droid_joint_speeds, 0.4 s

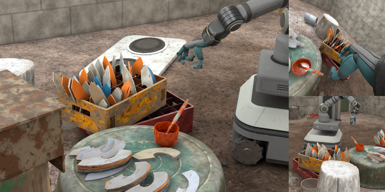R joints -105 47 -65 92 6 48 83, 402 367 451, 11 14 -98, 89 -46 4, 21, tips 13 16 91, 14 62 92, 5 36 62. Torso joints 20. Camera 193 1792 1025, 22 -88 -43, -97 -25 2

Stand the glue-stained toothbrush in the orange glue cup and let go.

done
